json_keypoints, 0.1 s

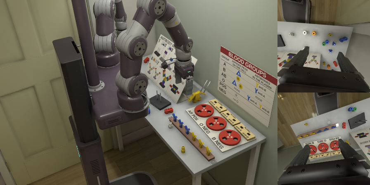R 333 -110 280, 0 0 -100, 0 100 0, 94. L 239 497 200, 0 0 -100, 0 100 0, 94. Base. Camera -245 -1232 1164, 25 77 -58, 93 -36 -8
{"right": {"points": [333.6, -110.5, 400.1, 333.2, -167.5, 280.1, 333.2, -53.5, 280.1]}, "left": {"points": [239.3, 497.3, 320.5, 239.1, 554.3, 200.5, 239.2, 440.3, 200.5]}, "base": [0.0, 0.0, 0.000]}

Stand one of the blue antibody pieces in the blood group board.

{"right": {"points": [333.3, -109.4, 400.2, 333.3, -166.6, 280.3, 333.3, -52.6, 280.1]}, "left": {"points": [239.4, 498.3, 319.9, 239.3, 555.2, 199.9, 239.3, 441.2, 200.0]}, "base": [10.5, -15.3, 0.043]}
